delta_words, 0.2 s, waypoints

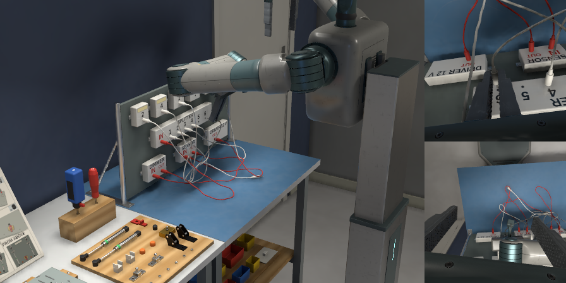R 241 442 2103, -1 100 1, -71 0 -71, 128. L 0 815 2214, -32 92 21, -54 0 -84, 10. Base. Camera 1909, 0 38 92, 100 1 0

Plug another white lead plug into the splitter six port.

R right 0 L left 2 away 1 tipaway 0 close 10 B500500500
